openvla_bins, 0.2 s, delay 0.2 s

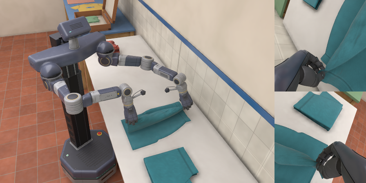R -24 178 1520, -2 45 89, 30 86 -42, 0, tips 15 44 122, 20 57 125, 4 56 124, -13 52 122, -28 54 109. L 335 105 1703, 18 42 89, -29 -84 45, 0, tips 17 -43 122, 22 -57 125, 4 -55 124, -12 -51 122, -28 -53 110. Base. Camera 1226, 1 -79 -62

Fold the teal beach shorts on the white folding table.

132 142 128 131 125 129 1 128 128 128 128 128 128 128 128 128 128 128 128 128 128 128 130 136 128 134 130 128 0 128 128 128 128 128 128 128 128 128 128 128 128 128 128 128 128 128 128
